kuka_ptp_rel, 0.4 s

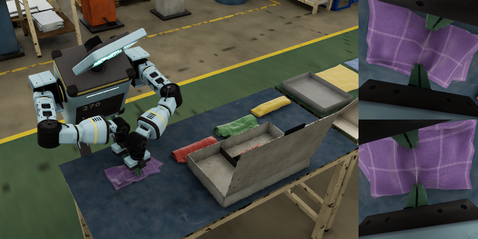R joints 126 17 -104 108 85 -76 82, 444 -17 14, 8 2 -100, 17 -99 -1, 2. L joints 123 6 -102 72 100 -81 -107, 544 -7 15, -8 -1 -100, -15 99 0, 2. Torso joints 342. Base. Camera 1707 -473 1272, -68 41 -61, 52 86 -1

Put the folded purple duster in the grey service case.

R: PTP_REL {A1 0.98, A2 0.10, A3 0.94, A4 0.59, A5 0.94, A6 -0.97, A7 0.29}
R: GRIP(0.3)
L: PTP_REL {A1 0.89, A2 0.36, A3 0.74, A4 0.88, A5 0.38, A6 -0.93, A7 0.53}
L: GRIP(0.1)
